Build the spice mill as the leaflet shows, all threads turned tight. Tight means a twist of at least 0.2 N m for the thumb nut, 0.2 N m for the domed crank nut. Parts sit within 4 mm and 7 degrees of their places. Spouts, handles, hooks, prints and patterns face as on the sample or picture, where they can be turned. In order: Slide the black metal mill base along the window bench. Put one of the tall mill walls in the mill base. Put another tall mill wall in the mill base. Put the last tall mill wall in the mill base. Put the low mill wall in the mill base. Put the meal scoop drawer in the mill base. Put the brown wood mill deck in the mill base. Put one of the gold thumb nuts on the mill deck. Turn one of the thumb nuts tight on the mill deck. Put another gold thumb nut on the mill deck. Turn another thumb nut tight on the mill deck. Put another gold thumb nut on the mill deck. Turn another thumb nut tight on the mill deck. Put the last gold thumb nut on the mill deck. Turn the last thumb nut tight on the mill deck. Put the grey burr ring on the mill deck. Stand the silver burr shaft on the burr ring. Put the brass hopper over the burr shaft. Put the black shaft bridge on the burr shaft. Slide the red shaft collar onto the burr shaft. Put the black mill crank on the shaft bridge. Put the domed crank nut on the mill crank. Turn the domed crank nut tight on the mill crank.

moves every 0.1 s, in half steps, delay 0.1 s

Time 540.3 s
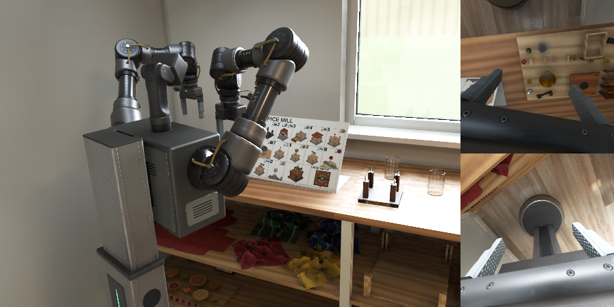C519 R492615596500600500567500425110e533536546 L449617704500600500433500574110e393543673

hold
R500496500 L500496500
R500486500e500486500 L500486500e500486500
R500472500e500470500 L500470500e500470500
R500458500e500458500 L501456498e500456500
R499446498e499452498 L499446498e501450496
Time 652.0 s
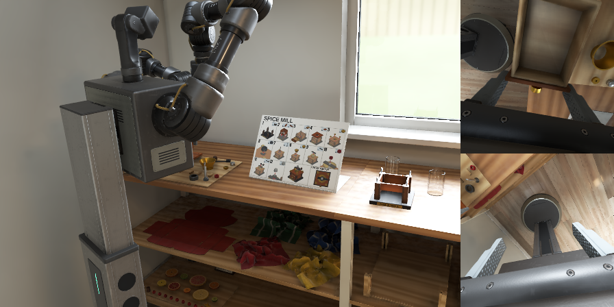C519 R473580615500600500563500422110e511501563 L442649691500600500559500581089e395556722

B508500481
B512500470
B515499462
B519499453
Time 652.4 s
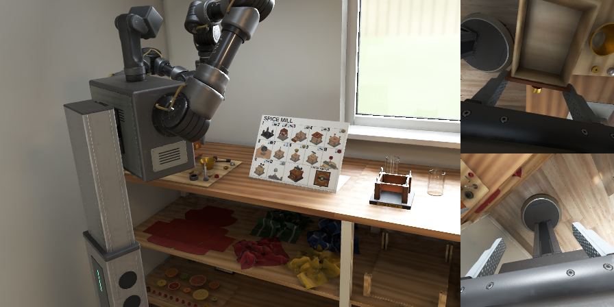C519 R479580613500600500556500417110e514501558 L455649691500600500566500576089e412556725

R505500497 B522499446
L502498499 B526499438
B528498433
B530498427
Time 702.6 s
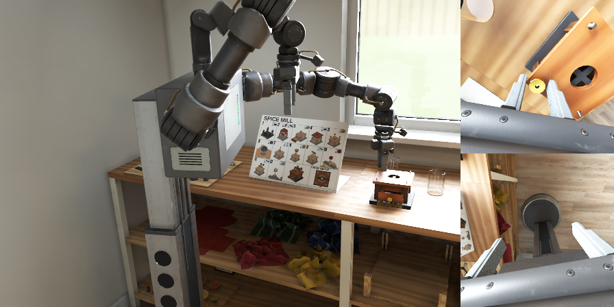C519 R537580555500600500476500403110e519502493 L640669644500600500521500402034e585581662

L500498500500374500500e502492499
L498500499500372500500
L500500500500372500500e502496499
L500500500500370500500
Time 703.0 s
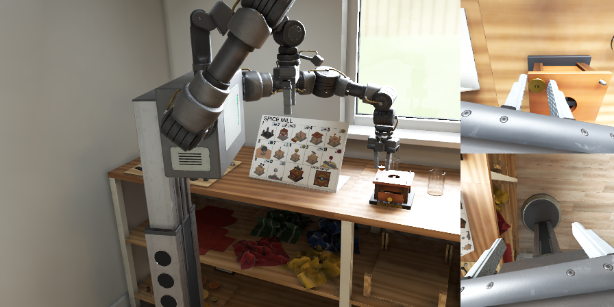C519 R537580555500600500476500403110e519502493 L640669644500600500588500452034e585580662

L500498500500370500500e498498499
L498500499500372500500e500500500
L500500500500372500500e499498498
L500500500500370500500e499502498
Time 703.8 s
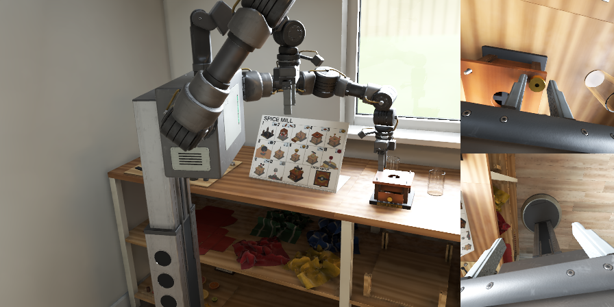C519 R537579556500600500476500403110e519501493 L640669644501600500532500595034e585580662

L498500499500370500500e499502502
L500496500498396499500
L498500499500442500500
hold
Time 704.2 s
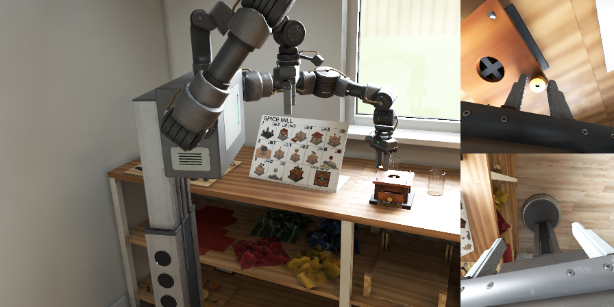C519 R537580555500600500476500403110e519502493 L640669644501600500458500591034e585581663

L500500500
hold
hold
L498498499500500500466
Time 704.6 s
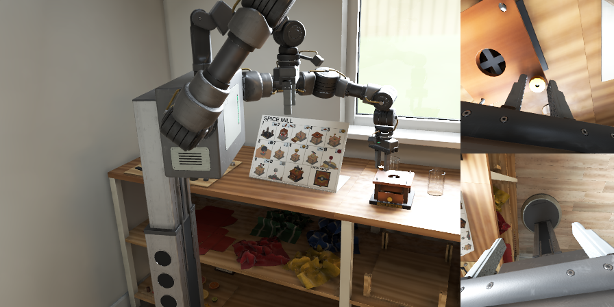C519 R537580555500600500476500403110e519502493 L640669644500600500455500589034e585581662

hold
L500500500
hold
L500500500500508500500
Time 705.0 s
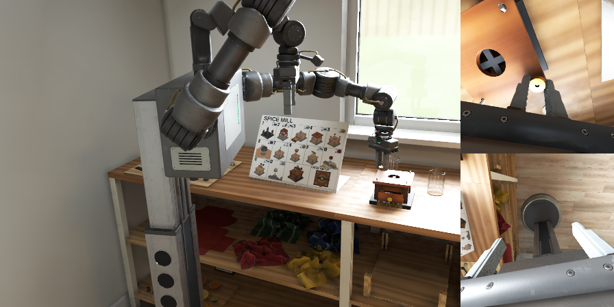C519 R537580556500600500476500403110e519502493 L640669644500600500455500589024e585581662

L500500500500548500500
L500500500500592500500
L500500500500618500500
L500500500500626500500e501472496
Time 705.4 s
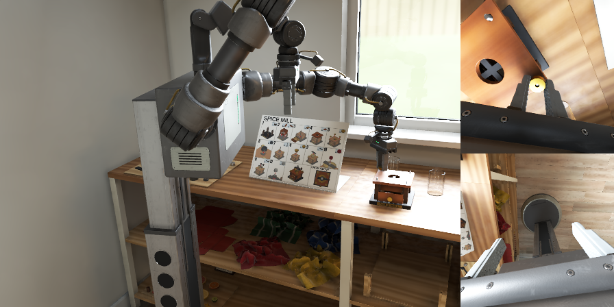C519 R537580555500600500476500403110e519502493 L640669644501600500492500600024e585579662

L500500500500628500500
L500500500500630500500
L500500500502628501500e502488494
L500500500502626501500e503498497
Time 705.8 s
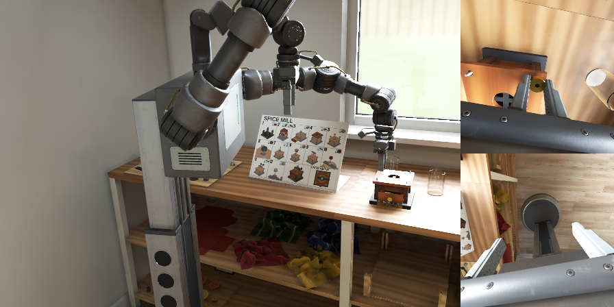C519 R537580555500600500476500403110e519502493 L640669644500600500571500570023e586574661

L500500500500626500500
L500498500500628500500e502498501
L500498500500628500500e502500501
L500498500500628500500e500504500
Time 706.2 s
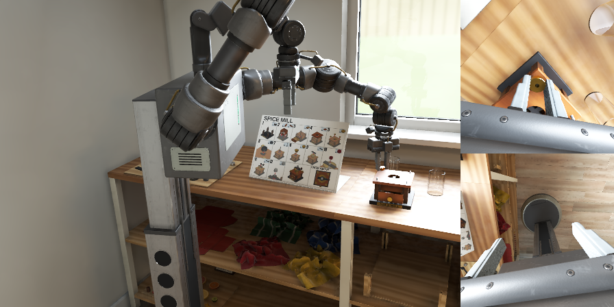C519 R537580555500600500476500403110e519502493 L640669644500600500600500492023e586574661

L502498501500626500500
L502498501500626500500e502500499
L502498501501628498500e499502504
L502498501501628498500
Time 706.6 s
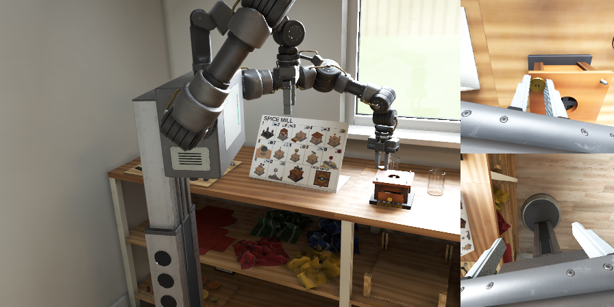C519 R537580555500600500476500403110e518502494 L640669644500600500559500419023e586575661

L502498501501628498500e499496502
L502498501501628498500e498502501
L502498501500628500500e502504501
L502498501500628500500e502500501
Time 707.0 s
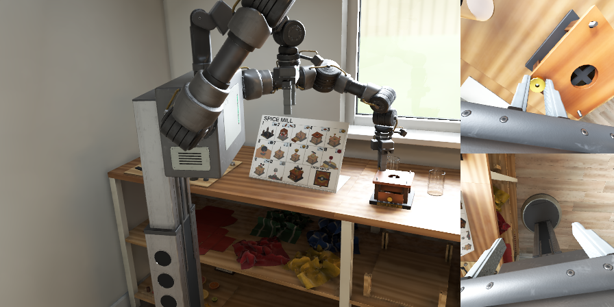C519 R537580556500600500476500403110e519502493 L640669644500600500478500403023e586574661

L502498501500628500500e502500501
L502498499500628500500e502500501
Re502498501 L502498499500626500500
L501498498500626500500e502500501
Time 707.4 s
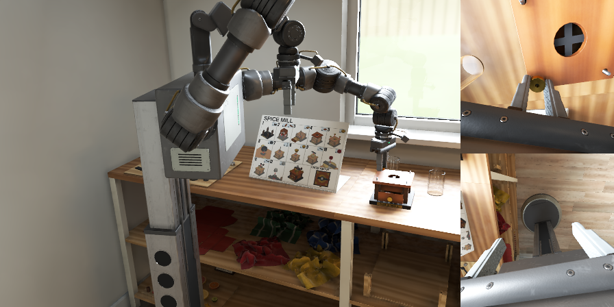C519 R537580556500600500476500403110e518502494 L640669644500600500411500454023e586574661

L501498498500628500500
L501498498500620500500
L501498498500580500500
L500498500500536500500
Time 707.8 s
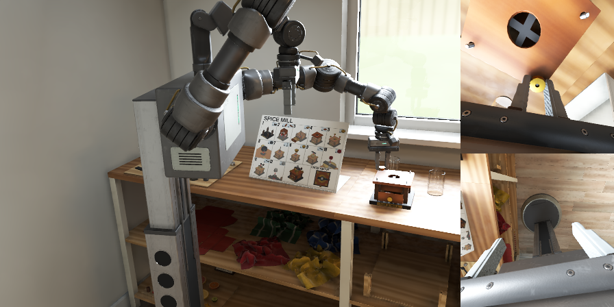C519 R537580556500600500476500403110e519502493 L640669644500600500405500533023e586572660

hold
hold
hold
L501498498500500500511
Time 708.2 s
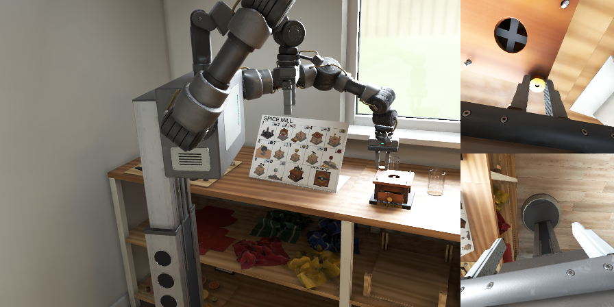C519 R537580556500600500476500403110e519502493 L640669644500600500408500540023e586572660

hold
hold
hold
L499500502500474500500
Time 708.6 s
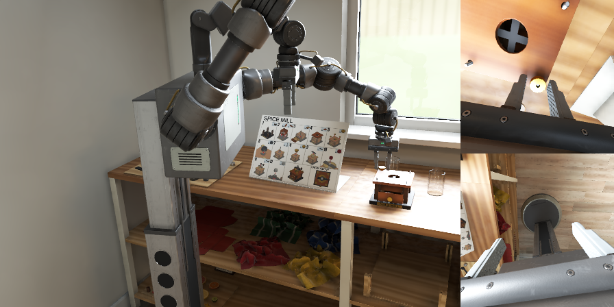C519 R537580555500600500476500403110e519502493 L640669644500600500408500540034e586572660

L499500502500428500500
L500500500500390500500
L498500499500374500500
L498500499500374500500
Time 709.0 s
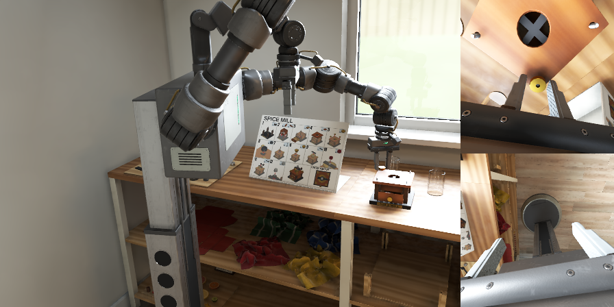C519 R537580556500600500476500403110e519502493 L640669644500600500402500479034e586576661

L498500501500372500500
L500500500500372500500
L500500500500370500500
L500500500500372500500e500508500
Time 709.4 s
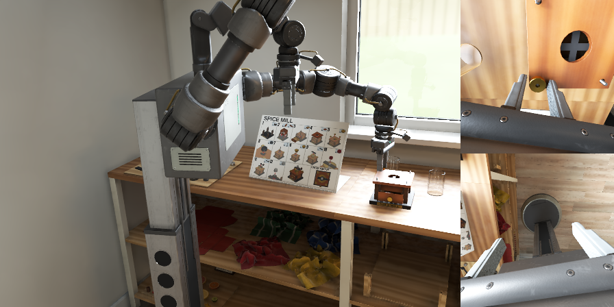C519 R537580556500600500476500403110e519502493 L640669644500600500453500412034e585580662

L500500500500372500500e498498501
L500498500500372500500e500496500
L499498498500372500500e500500500
L500498500500372500500e500500500
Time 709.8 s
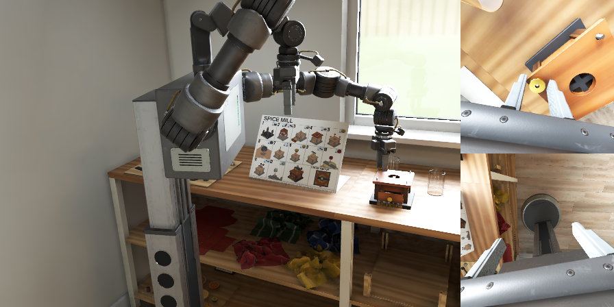C519 R537579555500600500476500403110e519502493 L640669644500600500536500407034e585580662

L500502500500372500500e500500500
L500500500500372500500
L498500499500372500500e499502504
L498500499500372500500e497498503
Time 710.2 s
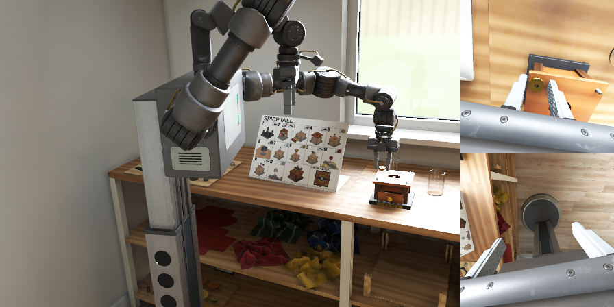C519 R537580555500600500476500403110e519502493 L640669644500600500594500467034e585581662

L500498500500372500500e500492500
L500498500500370500500e502494499
L500500500500372500500
L500500500500372500500e500504500
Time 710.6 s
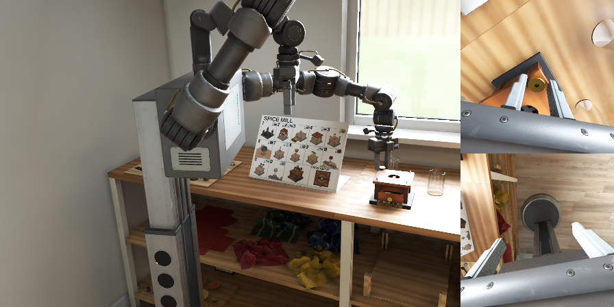C519 R537580555500600500476500403110e519502493 L640669644501600500586500550034e585580662

L500500500500370500500e501498498
L500500500500372500500
L498500499500372500500e502500499
L498500499500372500500e500500500
